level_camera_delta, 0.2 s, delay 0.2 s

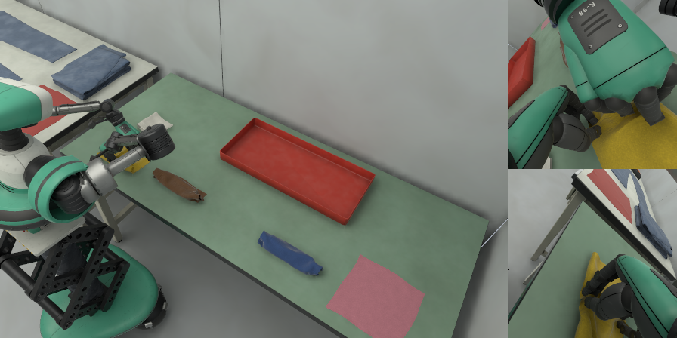R -580 1257 1122, 7 99 9, -75 -1 67, 0, tips 12 38 124, 23 49 125, 6 52 126, -10 42 56, -22 42 51. L -516 1260 1188, 1 100 1, -78 0 63, 0, tips 16 -40 123, 17 -54 124, 7 -45 63, -10 -43 56, -22 -42 51. Base. Camera 1274, 2 76 65, 100 -3 0

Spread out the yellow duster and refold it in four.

R500497500499500500500t508538479i495483491m498480488r500500499l500500500 L500494501t504467482i507531481m500500500r500501501l501501501 B500500500
